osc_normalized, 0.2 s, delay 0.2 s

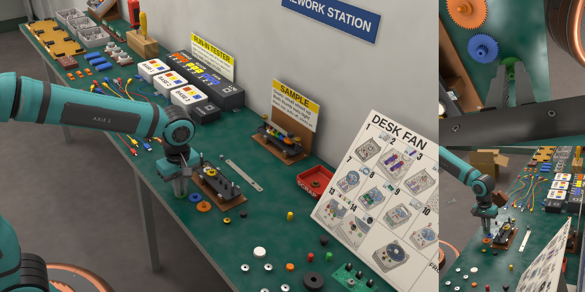R 484 -211 817, 0 0 -100, -96 26 0, 9. Camera -124 -869 1639, 61 52 -60, 64 -76 0

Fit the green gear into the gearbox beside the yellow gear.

[0.109, -0.068, 0.121, 0.000, 0.000, 0.000, 1.00]
